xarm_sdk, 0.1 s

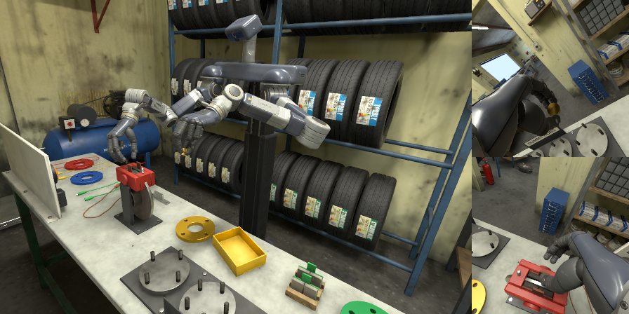R 663 32 1066, -5 38 -92, 99 13 0, 26, tips 15 27 125, 24 67 125, 7 68 126, -10 40 66, -21 39 60. L 603 291 1152, 44 7 -90, -89 -12 -44, 19, tips 15 -30 124, 23 -64 125, 6 -63 125, -10 -43 56, -22 -42 51. Base. Camera 974 855 1379, -68 -65 -34, -70 71 5
right.set_servo_cartesian([663.0, 32.4, 1066.3, -179.7, -22.5, 97.4])
right.set_gripper_position(228)
right.move_thumb(15.0, 26.5, 124.5)
right.move_index(24.1, 66.8, 125.3)
right.move_middle(6.6, 67.8, 125.5)
right.move_ring(-9.6, 40.5, 65.6)
right.move_little(-21.1, 38.8, 59.8)
left.set_servo_cartesian([603.4, 291.2, 1152.4, -153.6, 0.4, -82.1])
left.set_gripper_position(164)
left.move_thumb(15.2, -29.8, 124.3)
left.move_index(23.5, -64.0, 125.3)
left.move_middle(5.8, -62.6, 124.8)
left.move_ring(-10.0, -42.9, 56.0)
left.move_little(-21.8, -41.8, 51.1)
base.move(0.0, 0.0, 0.0)

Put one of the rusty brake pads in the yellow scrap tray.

right.set_servo_cartesian([663.2, 31.2, 1065.2, -179.9, -22.3, 97.3])
right.set_gripper_position(230)
right.move_thumb(15.0, 26.6, 124.5)
right.move_ring(-9.6, 40.6, 65.2)
right.move_little(-20.9, 38.7, 59.8)
left.set_servo_cartesian([603.4, 291.2, 1152.6, -153.6, 0.4, -82.1])
left.set_gripper_position(33)
left.move_thumb(17.0, -43.9, 120.2)
left.move_index(22.2, -55.3, 122.6)
left.move_middle(6.2, -57.5, 122.6)
left.move_ring(-10.1, -43.1, 55.8)
left.move_little(-21.4, -41.8, 51.1)
base.move(-0.1, -0.1, 0.0)
